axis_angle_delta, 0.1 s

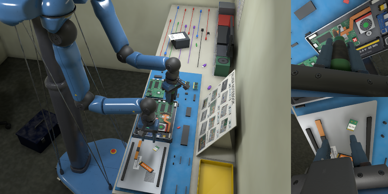R 434 -248 111, 0 0 -100, 100 -1 0, 44. L 509 -3 169, 0 0 -100, -64 -77 0, 30. Base. Camera 618 -1194 1259, -15 73 -67, 98 19 -1

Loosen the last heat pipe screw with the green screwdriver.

right position: 0.0 0.0 0.0
left position: 0.0 0.0 0.7; rotation: 0.06 0.60 -0.80 0.3; gripper: 2.0
base: 0.0 0.0 0.0
